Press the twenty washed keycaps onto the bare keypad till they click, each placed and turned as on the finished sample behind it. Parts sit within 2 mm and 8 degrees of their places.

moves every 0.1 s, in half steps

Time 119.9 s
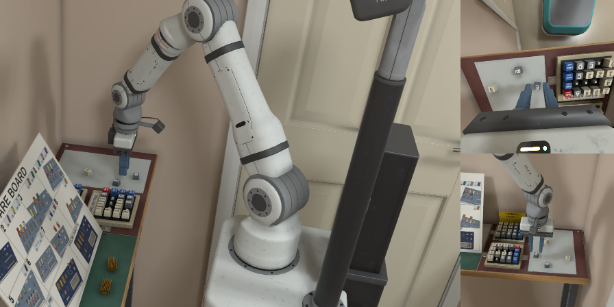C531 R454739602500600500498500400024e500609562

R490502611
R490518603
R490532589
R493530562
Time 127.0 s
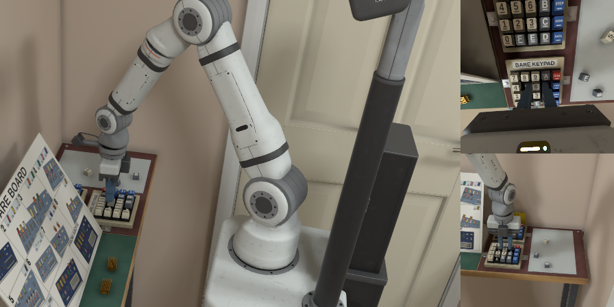C531 R450739571500600500496500600021e497605546

R474482549500462500500
R450498582501438498500
R441500598501424498500
R440500602500420500500
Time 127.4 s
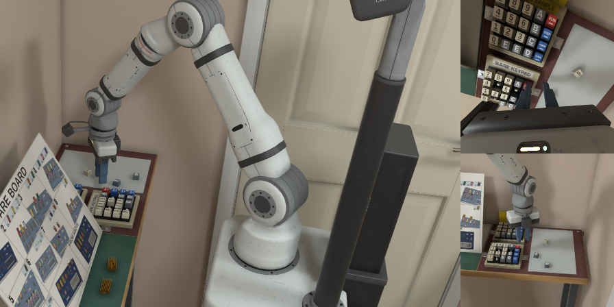C531 R440738589500600500451500587024e493610553

R443510598500424500500
R448526589500430500500
R457532571502444501500
R472528546501462502500
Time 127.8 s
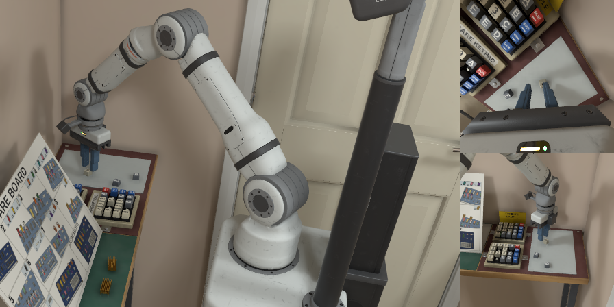C531 R429744607501600500416501555024e486622564

R487518523501480502500
R495506509
hold
R501500498500500500500
hold
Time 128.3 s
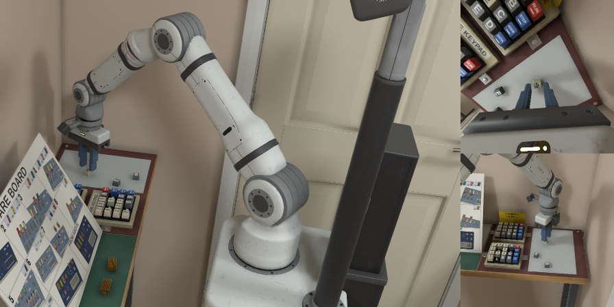C531 R428745608500600500413500550024e484625567

hold
R500510500
R500522500
R500522500
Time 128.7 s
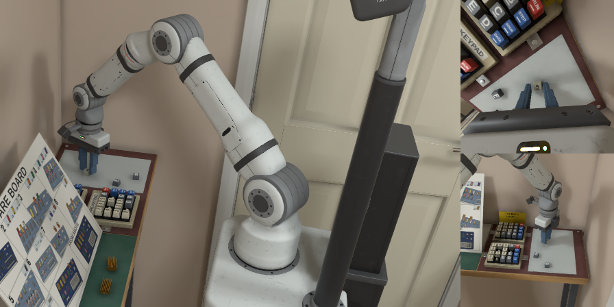C531 R428748608500600500413500550024e484626567

R500516500
R500508500
hold
hold
R500500500500500500476
